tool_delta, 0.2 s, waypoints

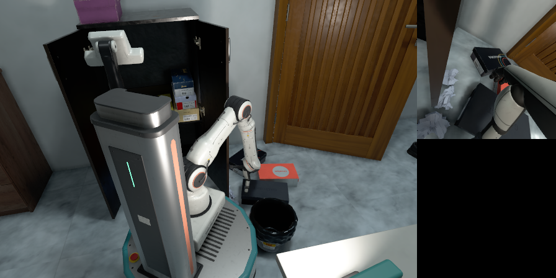R 199 1176 1222, -2 100 -4, 18 5 98, 136, tips 21 -34 164, 30 167 165, 6 167 166, -18 168 161, -40 164 133. Base. Camera 1315, -3 56 83, 100 5 0

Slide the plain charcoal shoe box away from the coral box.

R499503527500500500499t500500500i500500499m500500500r500500500l500500500 B500500500
